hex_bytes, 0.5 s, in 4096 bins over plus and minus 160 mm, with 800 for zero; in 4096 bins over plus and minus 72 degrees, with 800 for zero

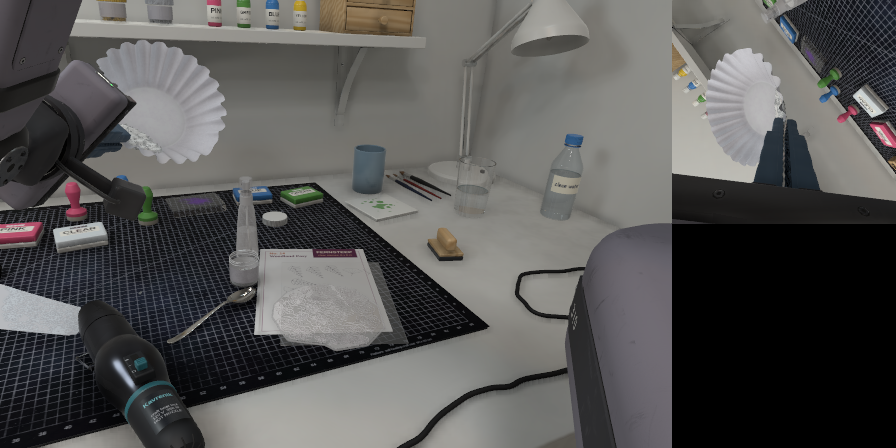R -249 139 540, -11 23 97, -66 71 -25, 4. Camera 356, 2 40 92, 100 -5 0

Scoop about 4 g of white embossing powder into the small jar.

A969F68C56528C5608F5C
